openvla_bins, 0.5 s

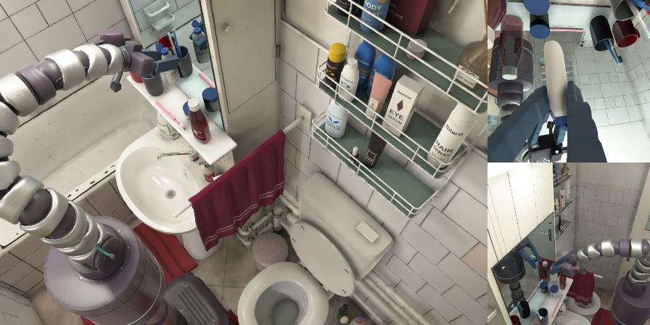R -243 -328 1345, 49 -23 84, -82 -46 35, 29. Camera 1269, -7 -51 -86

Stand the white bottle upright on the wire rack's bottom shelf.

180 177 63 129 135 140 0
